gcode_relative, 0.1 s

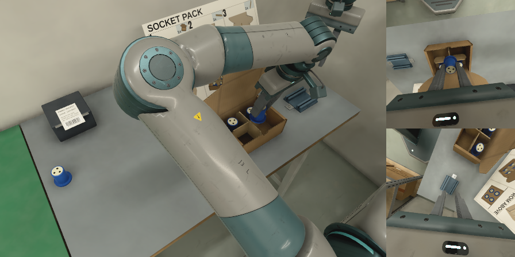R 493 -237 182, 0 0 -100, 94 35 0, 30. L 462 5 136, 26 2 -97, -4 100 1, 32. Base. Camera 136 455 694, 52 -36 -78, -56 -83 0

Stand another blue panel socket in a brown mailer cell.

T2 G91 G1 X-0.4 Y-6.4 Z-2.6 A0.0 B0.0 C0.0 S21.6
